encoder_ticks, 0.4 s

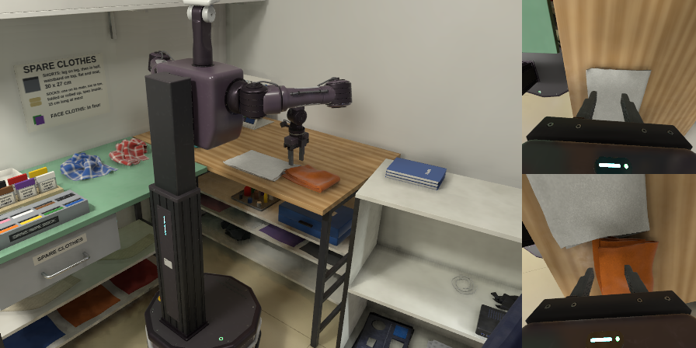R joints 94 39 -110 108 -71 -6 75, 447 -152 890, 6 -1 -100, 99 -13 6, 56. L joints 92 62 -101 136 -72 -18 70, 374 177 937, 24 -11 -96, 97 -1 24, 44. Torso joints 750. Base. Camera -1008 -1139 1661, 70 57 -43, 64 -77 2
3117,2492,798,3275,1235,1981,2907,56,3091,2753,897,3595,1225,1841,2846,44,750,0,0,2048

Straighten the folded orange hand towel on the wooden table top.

3120,2486,810,3319,1218,1969,2962,53,3091,2752,897,3595,1226,1841,2846,44,750,0,0,2048
